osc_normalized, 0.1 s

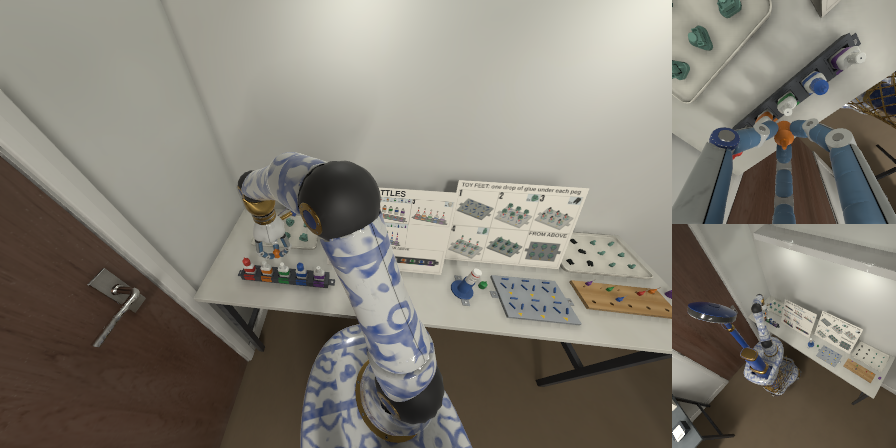R 466 234 935, -2 -1 -100, -100 -4 2, 17, tips 0 -16 146, 14 8 147, -15 8 146. Base. Camera 18 135 1507, 67 -14 -73, -20 -98 0

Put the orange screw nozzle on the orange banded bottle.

[0.020, 0.101, -0.019, -0.001, 0.000, 0.219, 0.97, 0.000, 0.000, 0.000, 0.000, 0.000, 0.000, 0.000, 0.000, 0.000, 0.000, 0.000, 0.000]
